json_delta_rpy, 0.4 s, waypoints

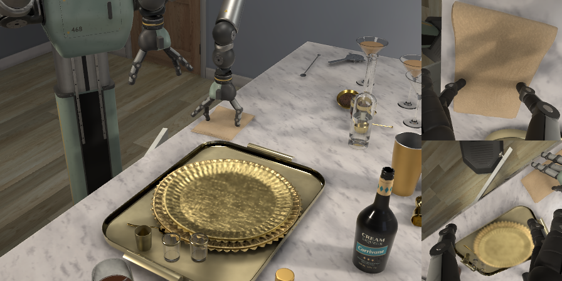R 478 86 265, 0 0 -100, 0 100 0, 126, tips 0 -76 145, 23 103 129, 0 74 147, -23 103 129. L 409 353 20, 0 0 -100, 75 66 0, 93, tips 0 55 145, 23 -103 129, 0 -55 147, -23 -103 129. Camera 1801 -417 861, -77 40 -50, 46 89 0

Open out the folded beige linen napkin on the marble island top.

{"right": {"position": {"x": -0.4, "y": 0.9, "z": -4.9}, "rotation": {"roll": 0.6, "pitch": -0.2, "yaw": 0.0}, "grip": 0.96, "thumb": {"thumb_x": 0.0, "thumb_y": 6.0, "thumb_z": 0.0}, "index": {"index_x": 0.0, "index_y": -0.9, "index_z": 0.4}, "middle": {"middle_x": 0.0, "middle_y": -6.0, "middle_z": 0.0}, "ring": {"ring_x": 0.0, "ring_y": -0.9, "ring_z": 0.4}}, "left": {"position": {"x": -0.5, "y": 0.6, "z": 3.4}, "rotation": {"roll": 0.2, "pitch": -0.3, "yaw": 0.0}, "grip": 0.64, "thumb": {"thumb_x": 0.0, "thumb_y": -10.9, "thumb_z": 0.0}, "index": {"index_x": 0.0, "index_y": -0.2, "index_z": -0.2}, "middle": {"middle_x": 0.0, "middle_y": 4.7, "middle_z": 0.5}, "ring": {"ring_x": 0.0, "ring_y": -0.2, "ring_z": -0.2}}}
